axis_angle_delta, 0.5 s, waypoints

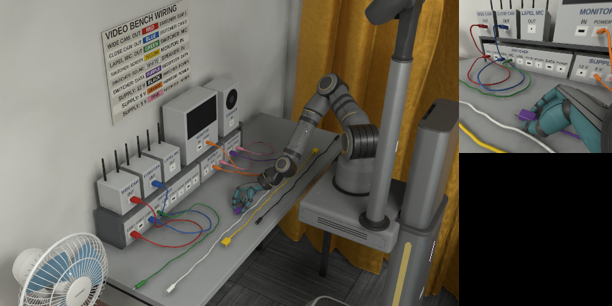R 406 155 12, 0 64 -76, 100 0 0, 9, tips 14 24 105, 13 55 105, 6 37 62. Base. Camera -390 1476 1174, 46 -72 -52, -85 -53 0

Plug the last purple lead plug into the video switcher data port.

position: -0.1 0.0 -0.1; rotation: 0.98 -0.01 0.20 0.8; gripper: 0.0; thumb: 0.0 1.1 -0.2; index: 0.2 -1.2 -0.2; middle: 0.0 0.0 -0.2
base: 0.0 0.0 0.0
